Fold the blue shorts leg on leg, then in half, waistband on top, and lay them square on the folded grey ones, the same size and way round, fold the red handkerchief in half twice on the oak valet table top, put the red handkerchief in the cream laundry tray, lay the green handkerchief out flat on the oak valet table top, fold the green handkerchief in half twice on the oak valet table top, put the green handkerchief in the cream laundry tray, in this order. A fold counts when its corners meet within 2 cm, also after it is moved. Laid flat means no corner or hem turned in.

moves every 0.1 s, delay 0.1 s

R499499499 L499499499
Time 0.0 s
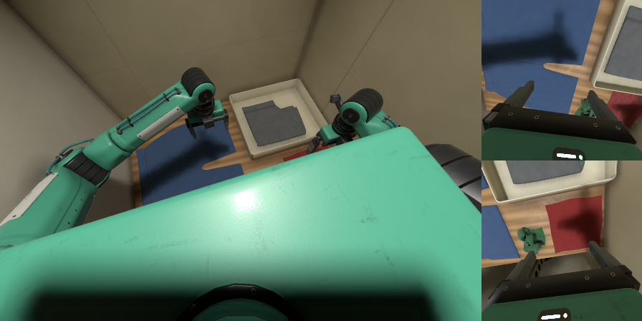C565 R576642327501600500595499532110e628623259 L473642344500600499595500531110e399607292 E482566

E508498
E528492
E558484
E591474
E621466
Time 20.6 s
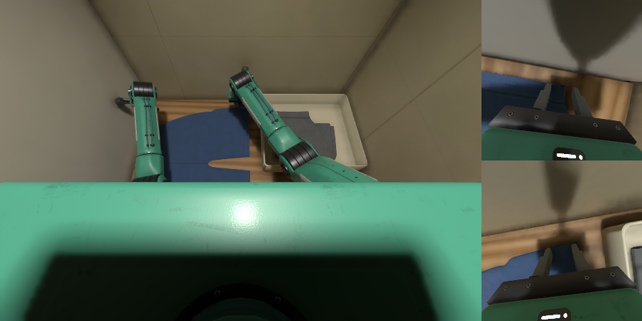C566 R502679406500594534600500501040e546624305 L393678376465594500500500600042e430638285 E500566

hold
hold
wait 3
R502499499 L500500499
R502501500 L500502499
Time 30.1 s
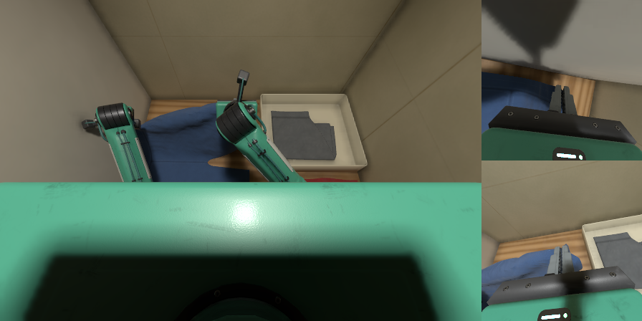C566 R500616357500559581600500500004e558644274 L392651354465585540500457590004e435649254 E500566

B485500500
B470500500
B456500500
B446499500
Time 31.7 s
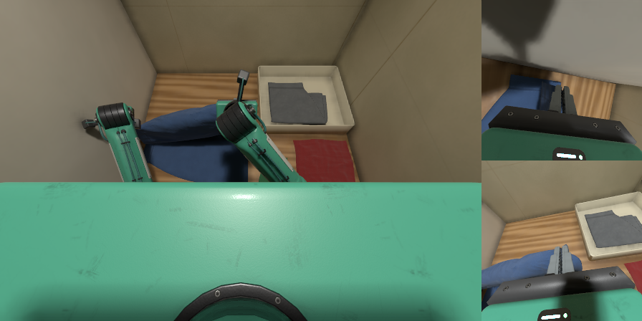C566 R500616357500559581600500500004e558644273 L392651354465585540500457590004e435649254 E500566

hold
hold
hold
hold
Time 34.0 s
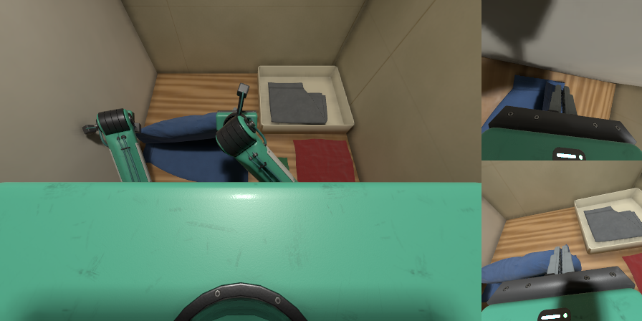C566 R500620349500558581600500500004e560646267 L392653352466584542500455589004e436649250 E500566

R502519471500500500500e515505476 L501508489503500500500
R501520471e515504476 L501508490503500500500
R501521472e515503475 L501509490503500500500
R501522473e515503475 L501509490503500501500
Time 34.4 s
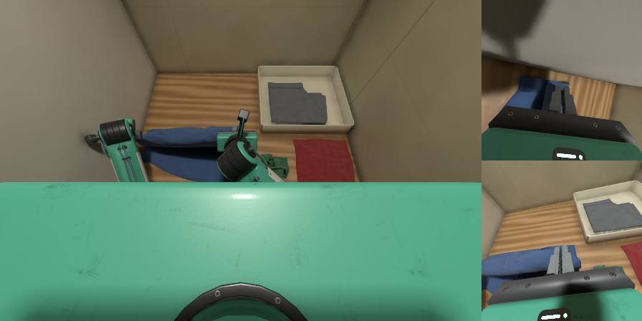C566 R500627337500558582600500500004e567649256 L392657348466582546500451587004e438650242 E500566

R501523474 L500509490503500501500
R501525475 L500509490503500500500
R501526477 L500509490503500500500
R501527478 L501510490503500500500
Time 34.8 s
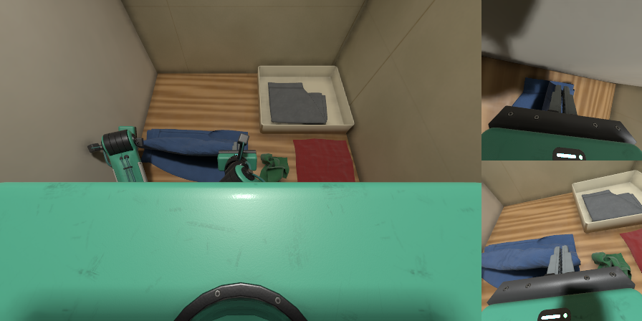C565 R500637326500558582600500500004e573649246 L392661344466580549500448585004e440650235 E500566

R501528479e516498482 L501510490
R501528480e515497484 L501510491502500500500
R501530482e514497485 L500510491503500500500
R501530483e512497486 L500511491503500500500
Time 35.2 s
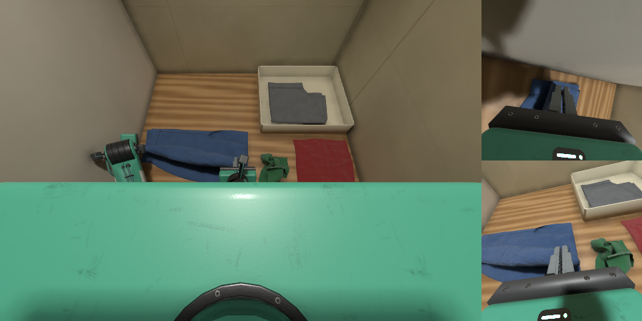C565 R500651317500558582600500500004e580648236 L393666340466578552500444583004e442649227 E500566

R501531485e511497488 L500511491503500500500
R500531487e509498490 L500511492503500500500
R501528489e507498492 L500510493
R501526491e506498494 L500509494502499500500
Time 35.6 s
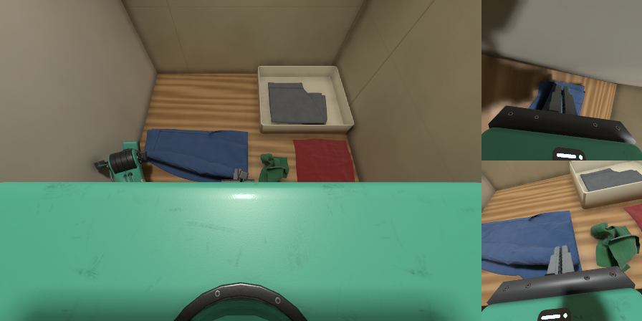C565 R500664312500558582600500500004e584647231 L392671337466576555500441581004e444648221 E500566

R500520493 L501507495
R500514495 L501505496501500500500
R501507497
R501502498
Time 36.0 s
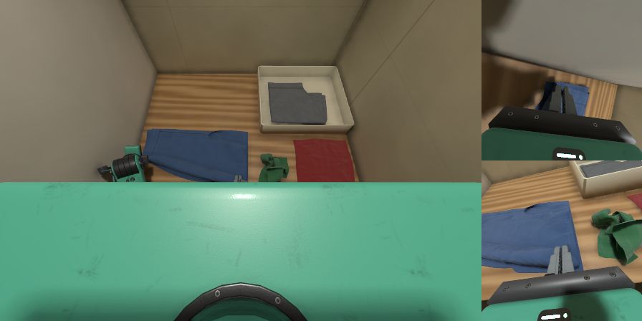C565 R500671310500558582600500500004e585647230 L392674336466575556499440580004e445647219 E500566

L500499499
hold
hold
hold
R500493505 L500495502
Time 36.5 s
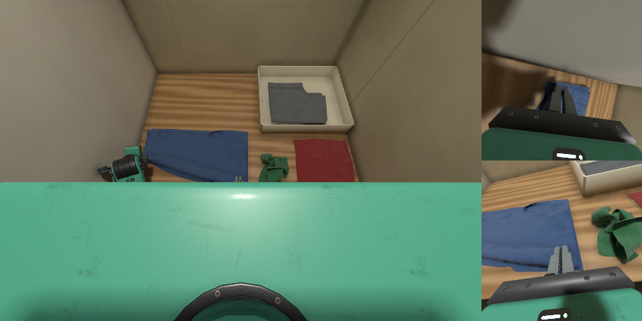C565 R500672309500558582600500500004e585647230 L392674335466575556500440580004e445647219 E500566

R500485512 L500491506
R500478518 L500488510499500500500
R500474522e493503517 L501486512498500500500e493504517
R500472525e492503521 L501485513498500501500
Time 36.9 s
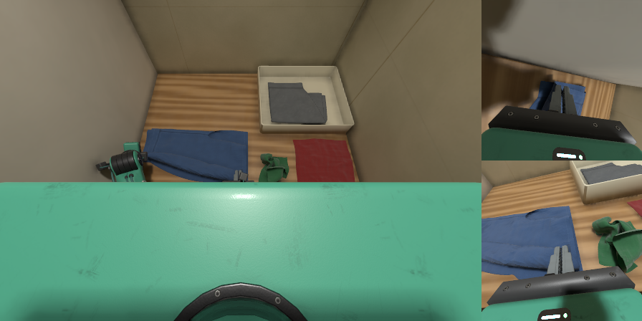C565 R500664316500558581600500500004e583648234 L392670339466576555500441581004e443648224 E500566

R500471526e491503522 L500484515498500501500
R500470526e489502522 L500483515497500500500
R500470526e488502523 L500483515
R501470526e488501525 L500484515498500500500
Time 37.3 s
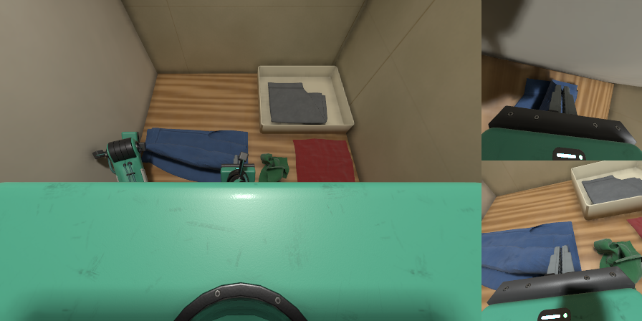C565 R500652327500558581600500500004e579649244 L392664346465578553500444583004e441650233 E500566

R501471527 L501484515498500500500
R500471527 L501484516498500500500
R500471527 L500484516498500500500
R501471527500500500500 L500484516497500500500
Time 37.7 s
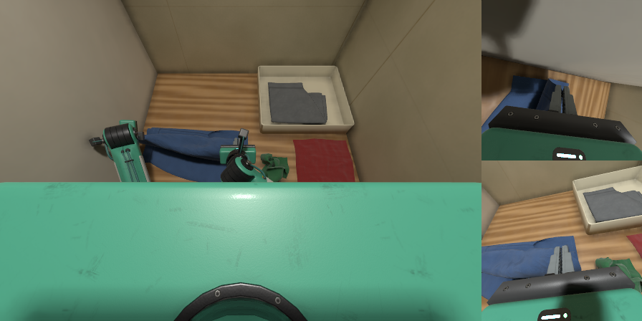C566 R500642338500558581600500500004e574649251 L393658352465579550500446584004e439650241 E500566

R501471527499500500500e486495531 L500483515497500500500
R500470526e485494533 L501483515497500500500
R500470526499500500500e484493532 L501482515498500500500
R501471526499500500500e483492531 L501482515498500500500
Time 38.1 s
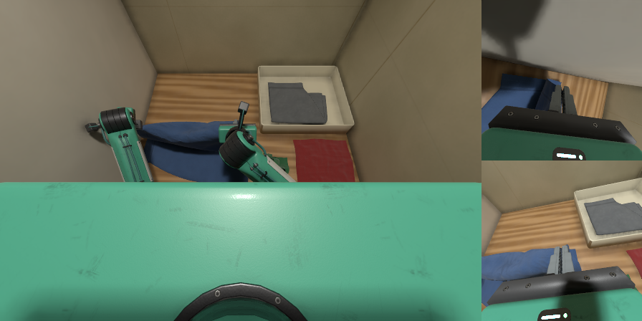C566 R500628351500559580600500500004e566646267 L393651359466582547500450587004e437649255 E500566

R501471526498500500500e484490531 L500482515497500501500
R501472528e484488532 L500484517497500501500
R500475530499500500500e486487531 L501486520497500500500
R501480532498500500500e488487530 L501491523497500500500
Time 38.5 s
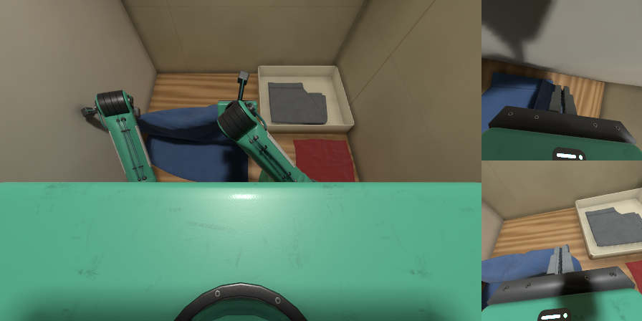C566 R500619361500561579600500500004e561643277 L392645365465583543500454589004e435647263 E500566

R501484534e489486528 L501494527497500500500
R501488536498500500500e491485527 L501497532497500500500
R501491535498500500500 L501498535497500500500
R501494530498500500500 L501499533498500500500
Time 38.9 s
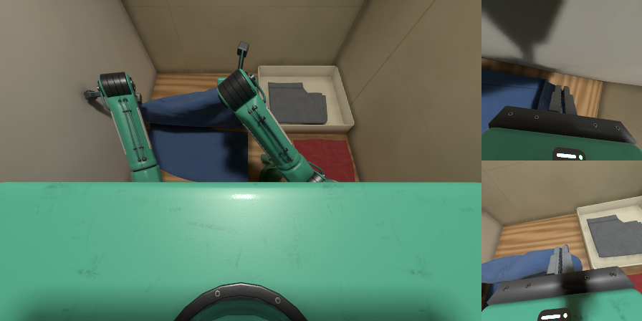C566 R500613378500564577600500500004e556636291 L392644380465585539500459591004e433641280 E500566

R502496525498500500500 L501499529499500500500
R501497519 L501498522499500500500
R501497513 L501498515
R501498506 L501498507
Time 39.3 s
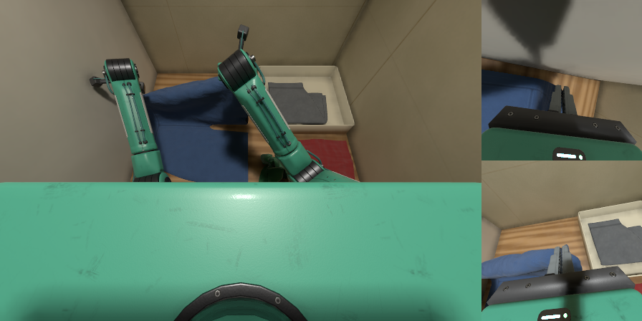C566 R500612386500566575600500501004e554633295 L392644389465586537500461592004e433638287 E500566

L501499502
hold
hold
hold
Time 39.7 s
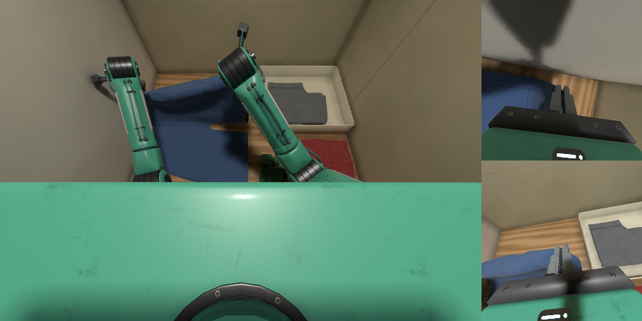C566 R500612387500566575600500501004e554632296 L392644391465586537500460592004e432637289 E500566

hold
hold
hold
hold
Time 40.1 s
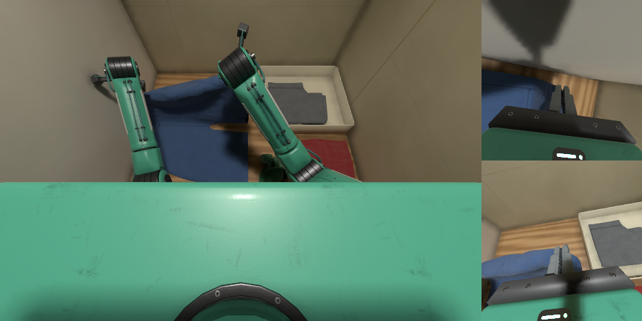C566 R500612387500566575600500501004e554632296 L393644391465586537500460592004e432637289 E500566

hold
hold
hold
hold
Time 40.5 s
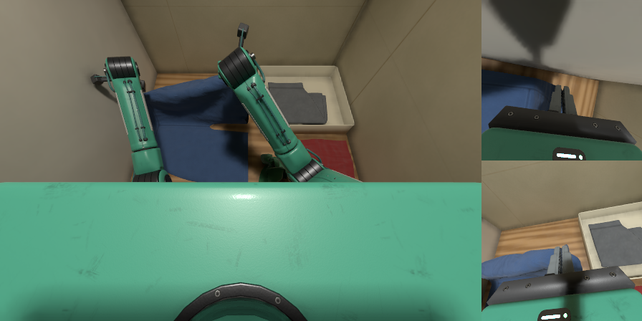C566 R500612387500566575600500501004e554632296 L393644391465586537500460592004e432637289 E500566

hold
hold
R502498491 L500498492
R502498483 L500498484501500500500
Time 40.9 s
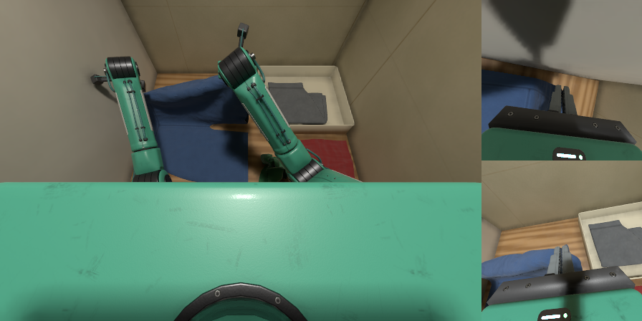C566 R500612386500566575600500501004e554632295 L392644390465586537500460592004e433637288 E500566

R502497474502500500500 L501498477502500500500e498510482
R501497470 L501499473502500500500
R502498467503501500500 L500499471502500500500
R501500466503501501500e508510483 L500500472503500500500
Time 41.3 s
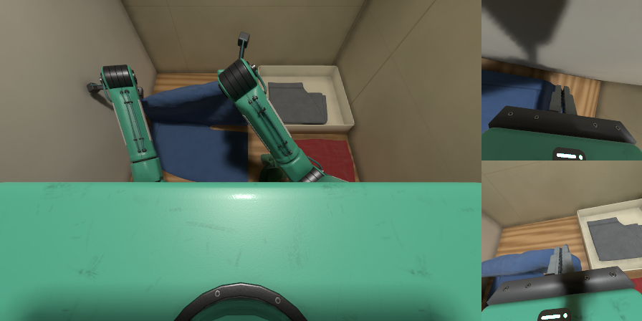C566 R500611375500564577600500500004e555636289 L392644380466585540500458591004e433642279 E500566

R502506468 L500503475503500501500
R502512470501500500500 L501506477503500501500
R501519472 L501509480502500500500
R501523475501500500500 L501511483502500500500
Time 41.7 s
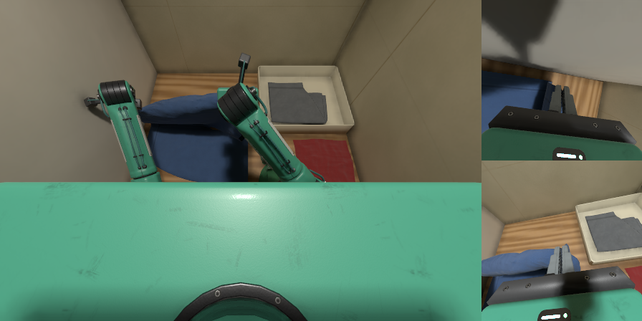C566 R500616363500562579600500500004e559641280 L392646370466583543500454589004e434646269 E500566

R501526478502500500500 L501512485502500500500
R501527480 L501513486502500500500
R501528481 L500512487502500500500
R501527481 L500512488502500500500
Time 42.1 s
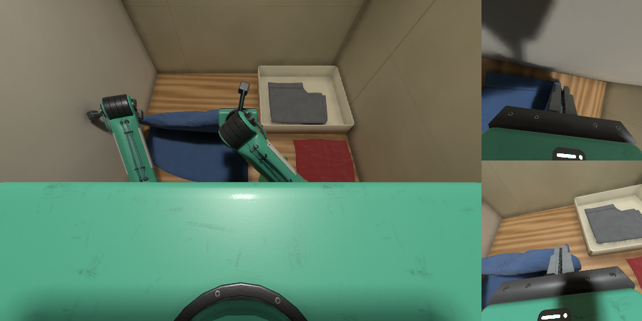C566 R500627354500560580600500500004e565646269 L392652365466582546500451587004e436648260 E500566

R501528481501500500500e516505478 L500513488502500500500
R500527480e517505478 L501513487502500500500
R501527478501500500500e515504477 L501512486503500500500
R501526477 L501512484503500500500
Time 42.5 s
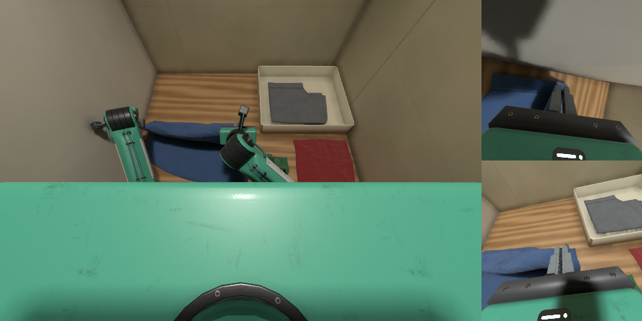C566 R500638347500559581600500500004e570647262 L392657361466581548500449586004e437649254 E500566

R501524476 L500511484503500501500
R501523476 L500511484e501502478
R501524475 L501511484502500500500e501501478
R501524475 L501510484503500500500e503500478
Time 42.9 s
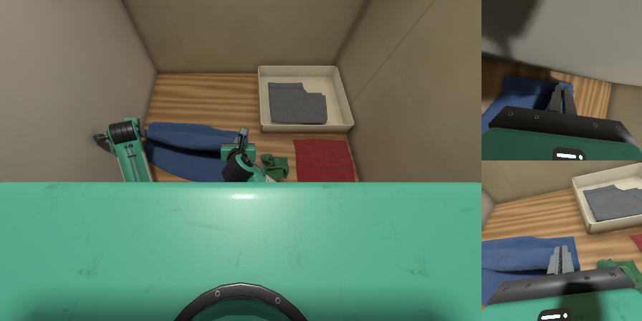C566 R500648338500559581600500500004e574649252 L392662355465579551501446584004e439650245 E500566

R500523475 L500511484503499500500e504500478
R501523475 L500511483503499500500e504499478
R501523475 L500511484503500500500e504499479
R501523475 L500511484
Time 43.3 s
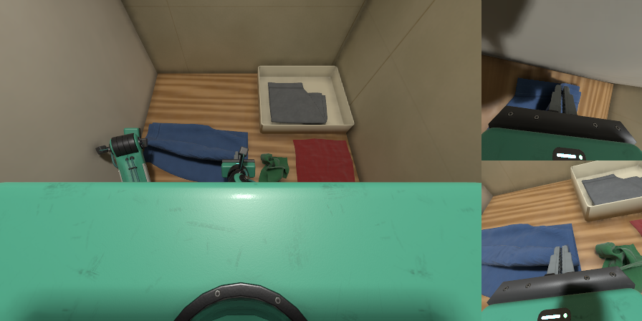C566 R500658328500559581600500500004e579649243 L392667348465577554500443582004e440650235 E500566

R501521477 L501510485502500500500
R501518480 L501508487502500500500
R501514484 L500506490502500500500
R501510488 L500504493
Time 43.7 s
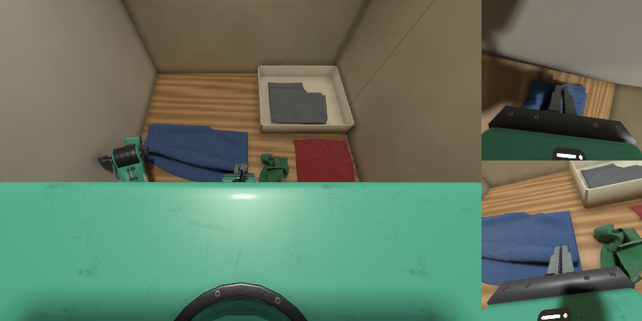C565 R500667319500559581600500500004e582648235 L392672343466575556500440580004e442649227 E500566

R500505493 L500502496501500500500
hold
hold
hold
hold
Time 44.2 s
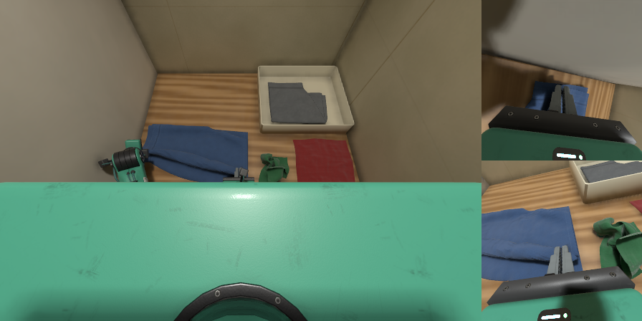C565 R500669317500559581600500500004e583648233 L392673342466575557500440580004e442649225 E500566

R501492505 L501495503
R501484512501499501500e499501513 L501491509499500500500
R500476520e496501519 L500488514498500500500
R500472524e492502521 L500486517497500500500
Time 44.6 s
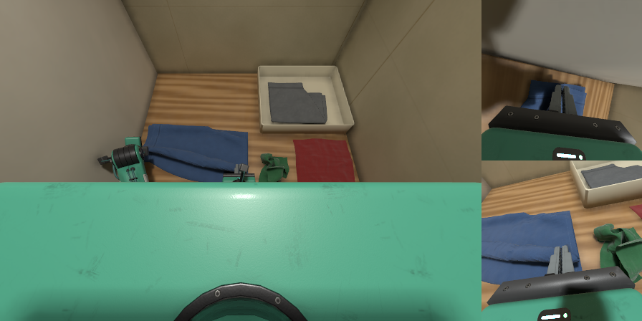C565 R500665321499558581600500501004e583648235 L392670344466575556500440580004e442649227 E500566

R500468527e488502523 L500484518497500501500
R500466528e487501526 L501483518497500501500
R501467529e487500528 L501483519498500500500
R500467529501500500500e486499529 L500483519498500500500
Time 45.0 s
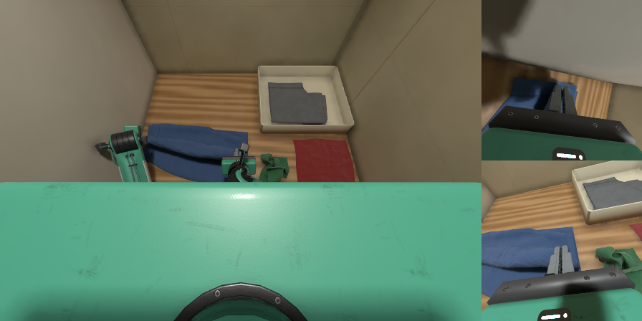C565 R500650334499559581600501501004e577649247 L392663353465578553500444583004e440650241 E500566

R500468530e486499529 L500484519497500500500
R500467530e485497531 L501483518497500500500
R501467530e484496532 L501483518498500500500
R501467529500500500500e484494533 L501483518498500500500
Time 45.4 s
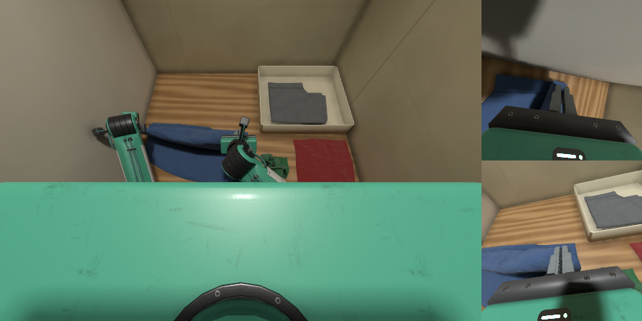C566 R500639345499558581600500501004e573648256 L392658360465580550500447585004e438649249 E500566

R501467527499500500500e483493534 L500483517498500500500
R501466528498500500500e482491535 L500482516498500500500
R501467529498500500500e481489535 L501483516498500500500
R500470531498500500500e483487535 L501483518498500500500
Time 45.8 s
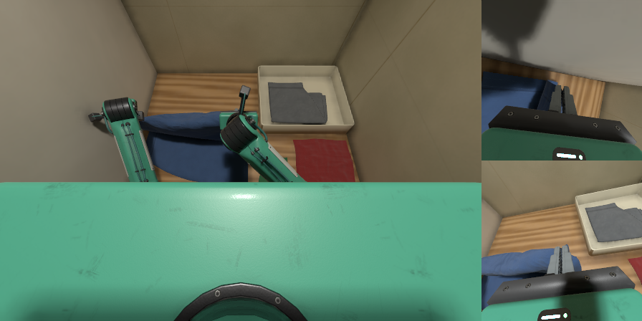C566 R500624359499560580600501501004e564644274 L392650368466581547500450587004e436647263 E500566

R501478535 L501485520497500500500
R501485538499500500500 L500487522497500500500
R501491537 L501491521497500500500
R501494532 L501494518497500500500
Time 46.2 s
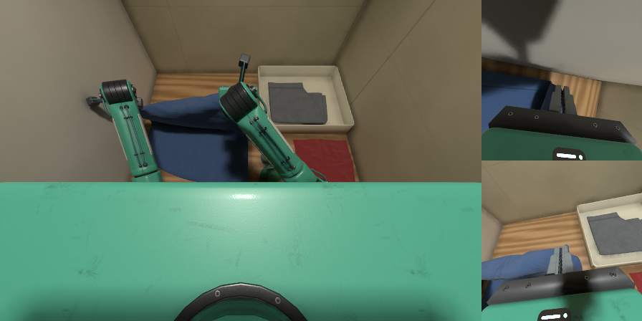C566 R500617375499562578600500501004e559639286 L392646377466584543500454589004e434643275 E500566

R501496525 L501495514
R501497518 L501496510499500500500
R501498509 L501497505
hold
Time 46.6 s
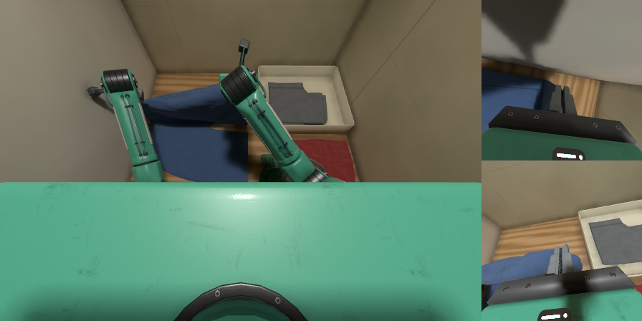C566 R500616383499562578600501501004e557636290 L392645382466585541500456590004e434641280 E500566

hold
hold
hold
hold
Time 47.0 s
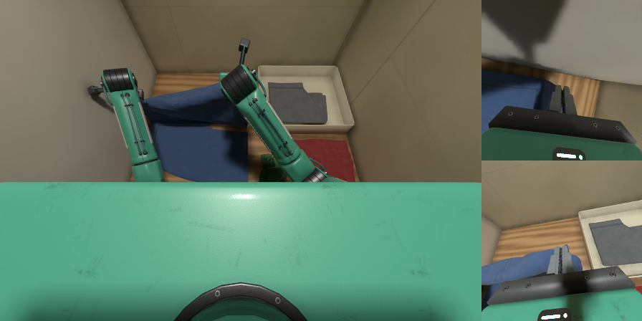C566 R500616383499562579600501501004e557636290 L392645382466585541500456590004e434641280 E500566

hold
hold
hold
R501499497 L500499498
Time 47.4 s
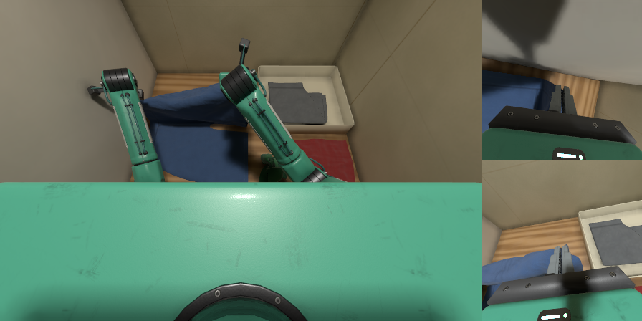C566 R500616383499562579600501501004e557636290 L392645382466585541500456590004e434641280 E500566

R501501492 L500499495
R501503486501501500500e504503494 L501500491
R501505480 L501501487501500501500
R501508476501501499500 L501503485502499501500
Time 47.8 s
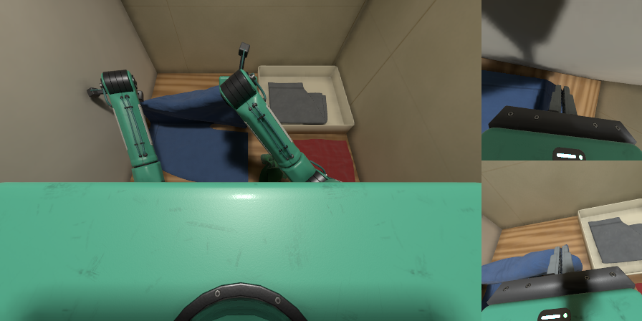C566 R500618379499561579600501500004e558637289 L392645380466584541500456590004e434642279 E500566

R501512474502500499500 L500505484e499506484
R501516475502500500500 L500507484502500500500
R501519477 L500508485
R501521479501500500500 L501509485502500500500
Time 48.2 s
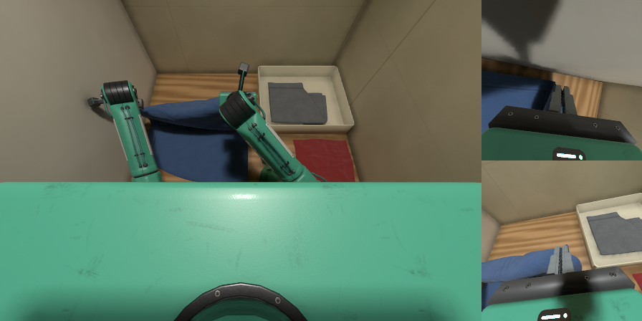C566 R500624370500560580600500500004e561641281 L392648374465583543500454589004e434645272 E500566

R501521480502500500500 L501510485
R501522479 L501510485502500500500
R501522479e511506480 L501510485502500500500
R501522480e511505482 L500510485502500500500
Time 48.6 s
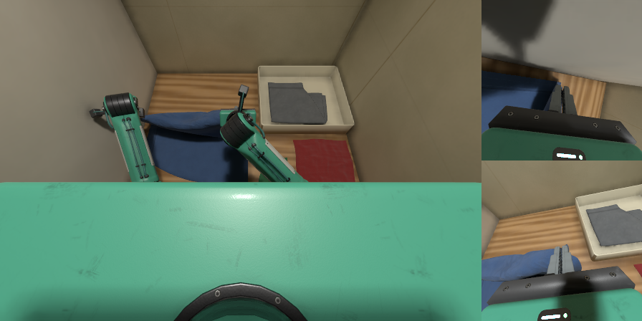C566 R500634360500558581600500500004e567646269 L392653368465582546500451587004e436647262 E500566

R500522480e510505481 L500509485502500501500
R501523480e509505480 L501509485
R501523480e509504480 L501510485502500500500
R501522480e509503481 L501510485
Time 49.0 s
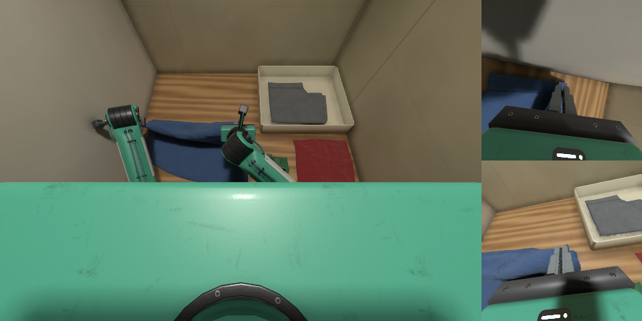C566 R500643353500558581600500500004e570647262 L392657363465581547500449586004e437649256 E500566

R501521479 L500510485502500500500
R501521479 L500510485502500500500
R501521479 L500510484503500500500
R500521478 L501511484
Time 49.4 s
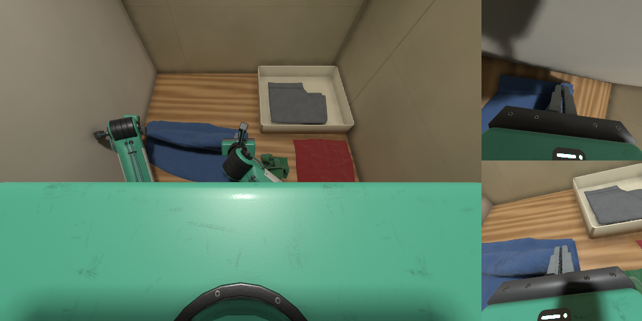C566 R500653344500558581600500500004e574649252 L392662356465579550500446584004e439650245 E500566

R500520477 L501511484502500500500
R501520477 L500511484503500500500
R501519477e509500484 L500511484503500500500
R501519477e509499485 L501511484502500500500
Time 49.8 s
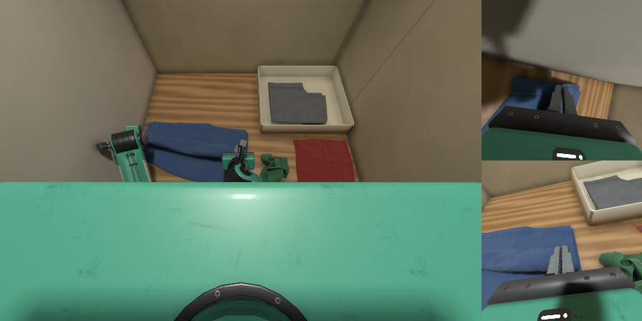C566 R500661336500558581600500500004e576649245 L392667350465578553500444583004e440650238 E500566

R501519477e507499484 L501511484502500500500
R500519476e506499482 L500511484503500500500
R500516478e505499484 L500510485e501498480
R500514481e505499487 L500509486502500501500e500497483
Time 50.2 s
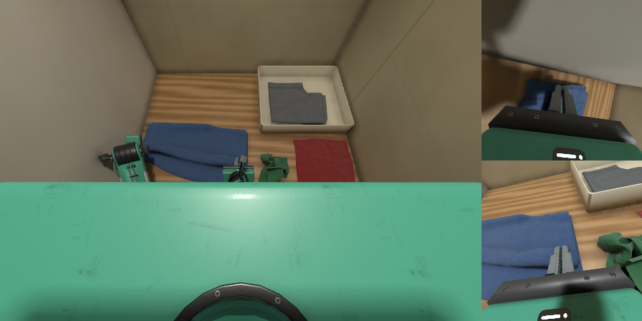C565 R500669326500558581600500500004e580648237 L392672343466576555500441581004e442649227 E500566

R501511485 L500507490
R501507489 L501505493501500500500
R500504493 L501502495
R500501497
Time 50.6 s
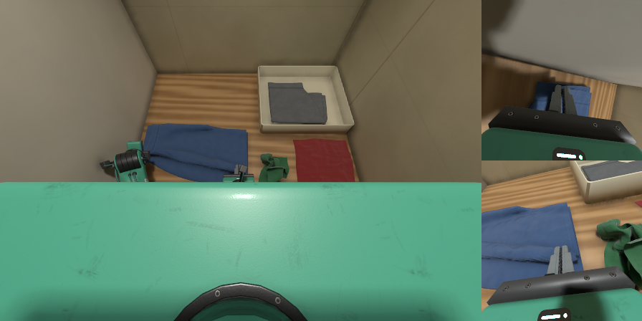C565 R500673321500558581600499500004e581648233 L392675340465575557500440580004e442648223 E500566

hold
hold
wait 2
R501500495 L500499497501500500500
R501500491501500501500 L500500495
